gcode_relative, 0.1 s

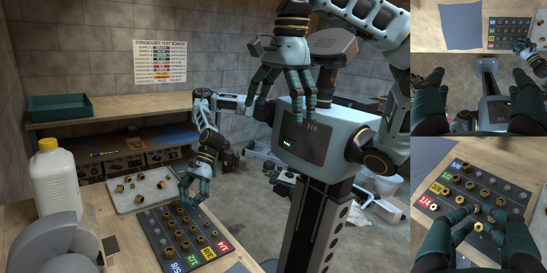R 500 -94 73, 55 33 -77, 51 -86 0, 11, tips 19 -14 131, 19 13 131, -19 14 131, -19 -15 131. L 443 158 452, 0 0 -100, 0 -100 0, 112, tips 19 66 131, 19 -66 131, -19 -66 131, -19 66 131. Base. Camera 819 489 581, -49 -78 -38, -86 52 5

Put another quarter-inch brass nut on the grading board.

T1 G91 G1 X-2.1 Y4.0 Z-6.6 A0.0 B0.0 C0.0 S11.0
T1 M100 (middle) 0.0 -0.9 -0.1
T2 G91 G1 X0.0 Y0.6 Z-0.1
